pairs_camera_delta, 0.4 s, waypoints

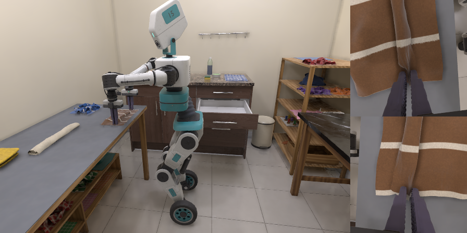R -376 -69 1797, 1 94 35, -99 -5 16, 9. L -426 44 1495, 1 93 35, 99 5 -16, 8. Base. Camera 1351, -2 -94 -35

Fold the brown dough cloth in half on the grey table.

R: position x=+6 y=+2 z=+1 rotation rx=-0.2 ry=+0.2 rz=-0.4 grip=+17 | L: position x=+8 y=+3 z=+0 rotation rx=-0.3 ry=+0.2 rz=-0.6 grip=+25 | base forward=+0 left=+0 turn_left=+0.0
